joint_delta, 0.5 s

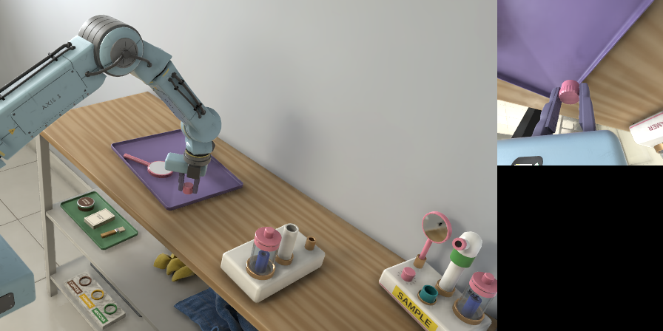R joints 0 54 -6 86 -5 46 121, 648 -39 49, 1 0 -100, 62 -78 1, 27. Torso joints 542. Base. Camera -111 -778 818, 67 51 -53, 68 -72 17

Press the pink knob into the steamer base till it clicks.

R581517462390498619466492 B500500500
